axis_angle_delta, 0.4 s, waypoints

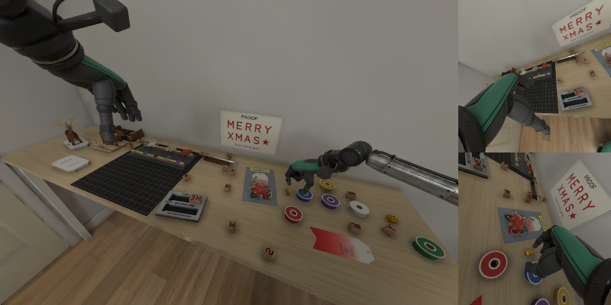R 520 -289 75, 1 0 -100, 85 52 1, 22, tips 15 21 124, 15 72 125, 6 44 74, -10 40 66, -21 39 59. L 470 186 344, 0 0 -100, -100 0 0, 96, tips 15 12 123, 21 -106 124, 4 -106 125, -13 -107 122, -28 -104 102. Base. Head -5 26. Camera 144 -8 474, 84 -8 -54, -9 -100 1

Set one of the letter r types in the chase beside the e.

right position: -0.5 -11.9 -0.4; rotation: -0.02 0.01 1.00 14.2; thumb: 0.0 0.0 0.0; index: 0.0 0.0 0.0; middle: 0.0 0.0 0.0; ring: 0.0 0.0 -0.1; little: 0.0 0.0 0.0
left position: 0.0 0.0 0.0
base: 0.0 0.0 0.0
